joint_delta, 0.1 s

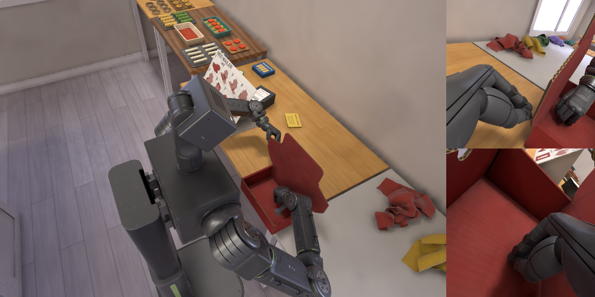R joints 39 32 -70 99 65 -47 -28, 419 1 833, 3 8 -100, 16 98 8, 0, tips 10 36 100, 19 36 103, 3 39 103, -10 42 102, -23 44 92. L joints 44 53 -58 79 134 -58 -20, 498 183 965, -45 -71 -54, -84 54 -2, 0, tips 12 -33 104, 18 -40 105, 3 -41 105, -11 -42 102, -24 -44 92. Torso joints 792. Base. Camera -66 -405 1884, 30 57 -77, 89 -46 1

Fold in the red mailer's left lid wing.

R495498497488502505491501t498498500i503506502m499503503r500501500l500500500 L409563529615561598448500t501495499i500501500m500501499r500500500l500500500 B500500500
